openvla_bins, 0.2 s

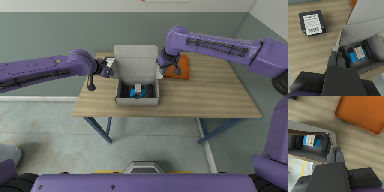R 100 -132 607, -9 35 93, 91 -36 22, 6. L -177 -122 614, 25 -2 97, 90 37 -22, 6. Base. Head 0 54. Camera 602, 0 -58 -81

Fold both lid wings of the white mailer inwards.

123 135 126 139 142 151 10 134 134 127 137 116 105 11 128 128 128 128 128
